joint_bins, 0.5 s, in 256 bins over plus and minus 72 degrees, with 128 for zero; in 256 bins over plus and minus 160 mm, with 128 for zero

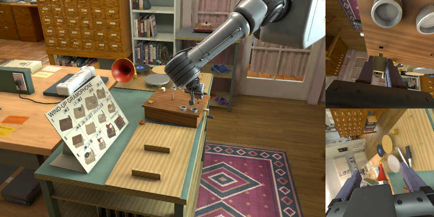R joints 1 54 -33 132 18 -59 131, 505 -258 345, 88 -2 -47, -47 -7 -88, 94. L joints 32 55 -75 110 -27 -11 43, 378 102 140, 23 -65 -72, 94 34 -1, 30. Torso joints 654. Base. Camera -389 1195 798, 60 -64 -49, -73 -68 -1

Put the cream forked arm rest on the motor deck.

128 128 128 128 128 128 128 255 125 128 128 128 133 127 127 0 128 128 128 128
